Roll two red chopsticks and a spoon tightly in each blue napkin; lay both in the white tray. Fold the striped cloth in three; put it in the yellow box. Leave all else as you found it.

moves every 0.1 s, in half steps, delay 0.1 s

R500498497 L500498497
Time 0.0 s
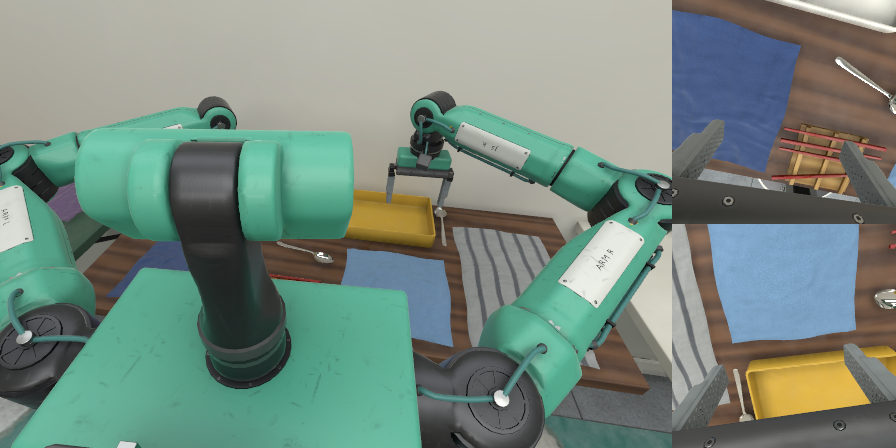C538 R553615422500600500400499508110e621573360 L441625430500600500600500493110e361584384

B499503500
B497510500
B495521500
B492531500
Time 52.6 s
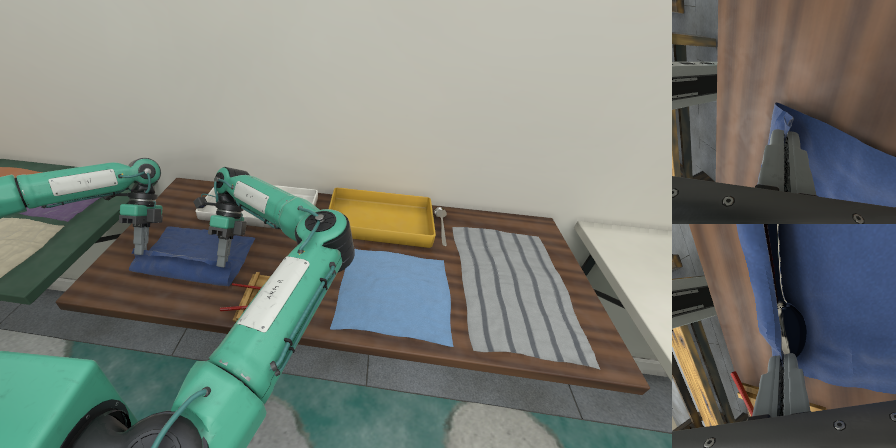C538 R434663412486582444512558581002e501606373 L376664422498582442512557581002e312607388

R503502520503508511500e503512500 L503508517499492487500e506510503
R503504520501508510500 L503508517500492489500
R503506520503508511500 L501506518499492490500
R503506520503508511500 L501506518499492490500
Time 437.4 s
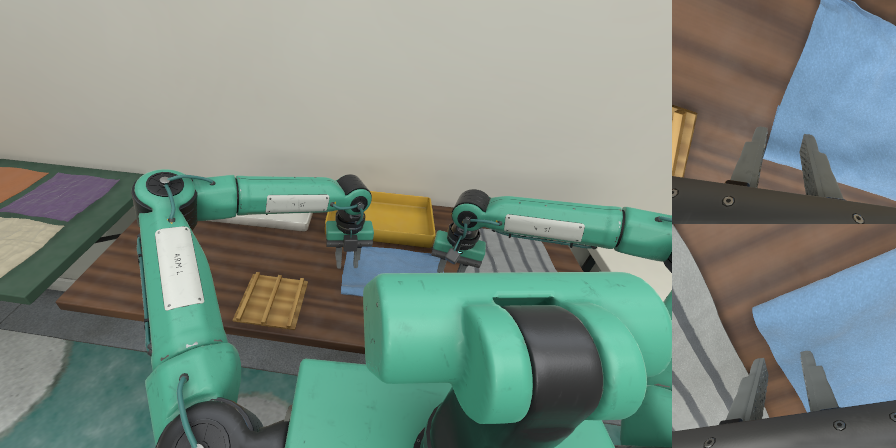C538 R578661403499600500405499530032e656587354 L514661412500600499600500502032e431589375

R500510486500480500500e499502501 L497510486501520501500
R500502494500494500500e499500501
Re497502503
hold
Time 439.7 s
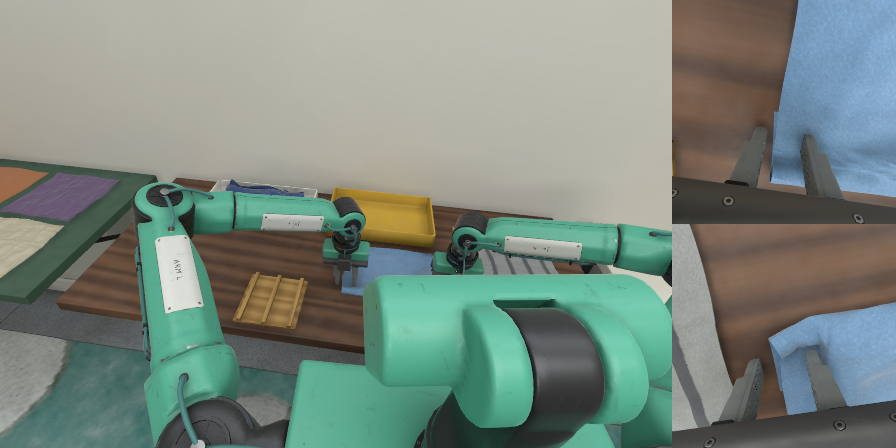C538 R579672400496600501401496514033e658593354 L514673410504600500599496487033e428596376

R494506500501500501495 L506504497499500499496
R493506499 L508506497
R493506499500500500496 L506506497500500500496
R493506499 L508506497
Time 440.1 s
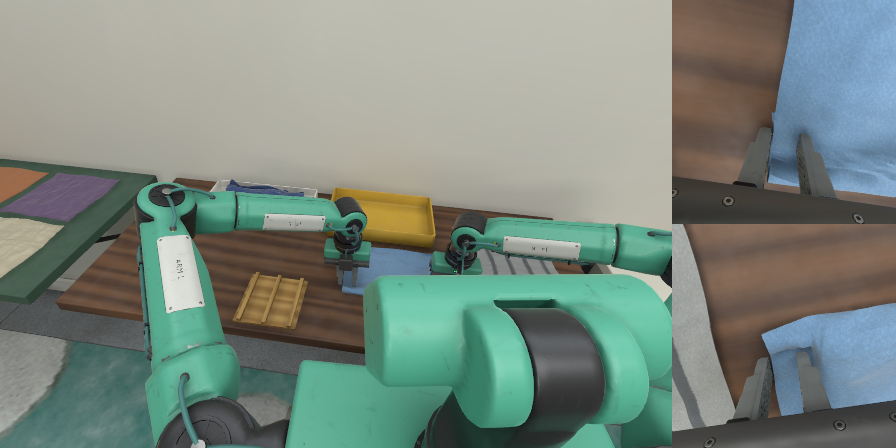C538 R578672400496600501401496513024e658593354 L515673410504600500599496487025e429596376

R496506499500500500496 L506506497500500500496
R494506500 L506506497
R494506500499500499496 L503506497499500501496
R494506500 L506506497
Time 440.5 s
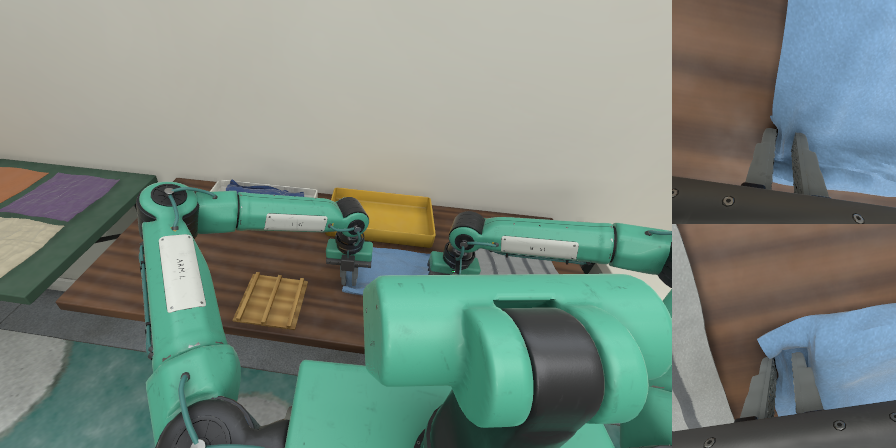C538 R576672400496600501401495513016e657593355 L516673410505600500599495487016e430596377

R496506499500500500497 L503506497500500500497
R496506499 L503506497
R496508499500500500495 L503506497500500500495
R493508499 L506506497
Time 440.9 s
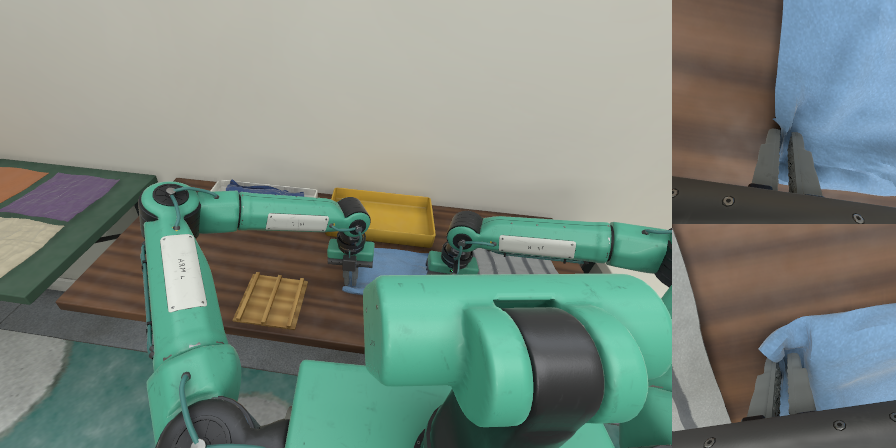C538 R575672400496600501401496513008e656593356 L517673410505600500599495487009e431596377

hold
L503508497
hold
L500506497499500501490
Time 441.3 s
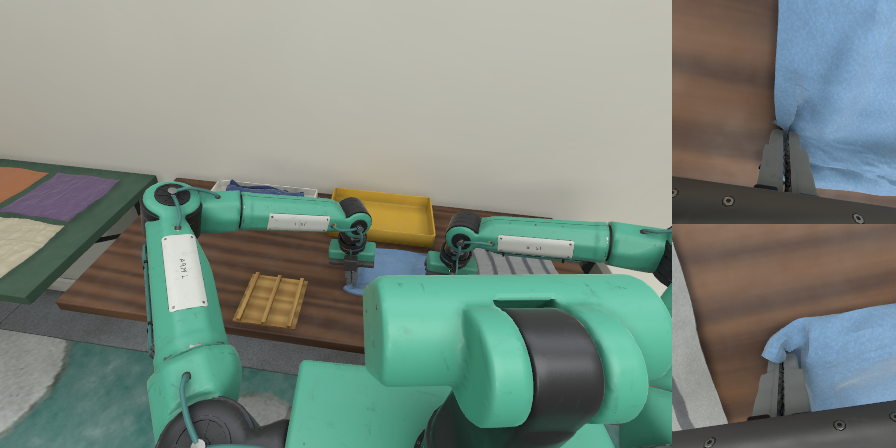C538 R575672400496600501401496513003e656593356 L518673409505600500599495487003e431596377

hold
hold
R497496497508500503500e507490493 L499494496508500497500
R497484494518500504500 L499482493518500493500
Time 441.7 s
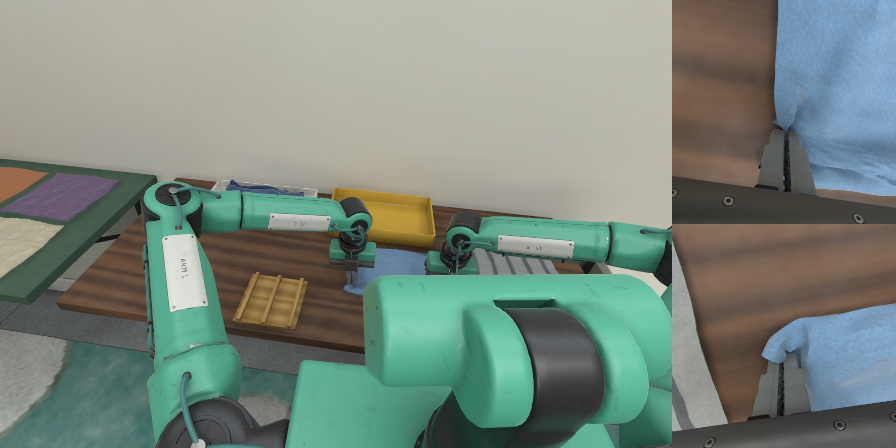C538 R575672400496600501401496513003e656593356 L518672409505600499599495487003e431596377

R499472490525500503500 L496472490524500490500
R501466487531498503500 L497466489528502489500
R501466487534498503500 L497466489531502489500
R499466487534498503500 L497466489531502489500
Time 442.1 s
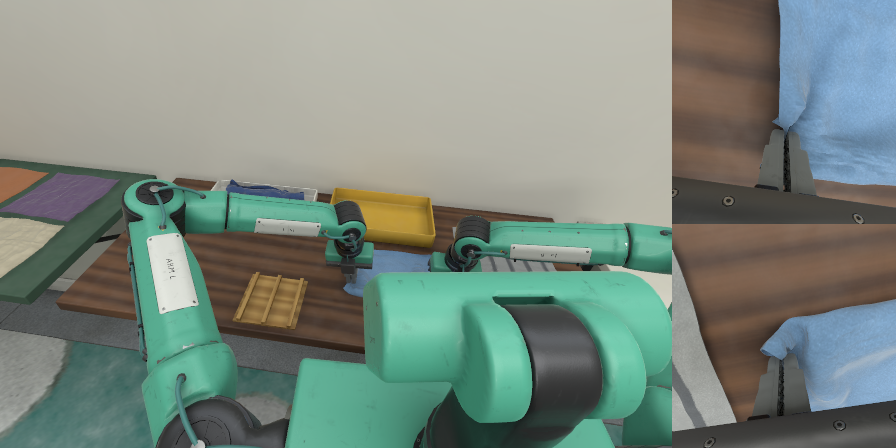C538 R574667399493598519401491511003e660589351 L518668408512598517598491485003e425593373

R499466487534498500500 L497468486533502490500
R499468487535498499500 L496470484535500490500
R499472487534500497500 L497472486535500493500e482490484
R499476487533500496500e499490496 L497476489533500496500e490492490
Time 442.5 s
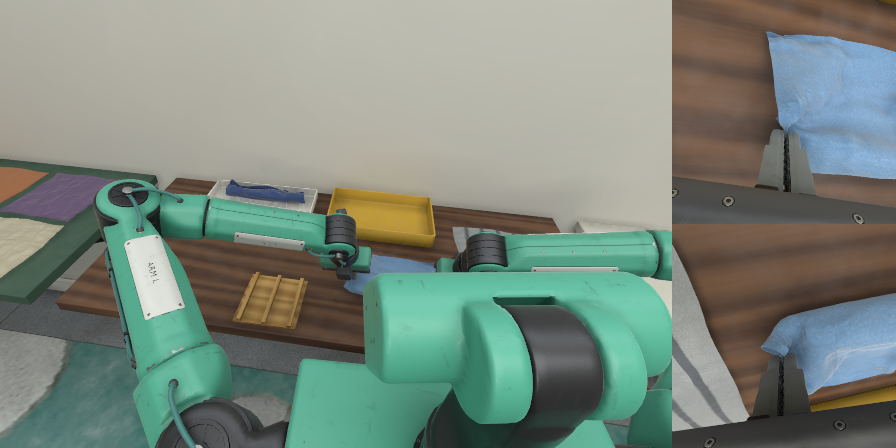C538 R574660396492589544401488507003e665586346 L517660405519589541597487481003e417591368

R499478490530500496500e497492500 L499478490528500497500
R497482492525500497500e497498503 L499484493524500499500
R499490496516500499500 L499492496516500499500
R500496497 L500498497
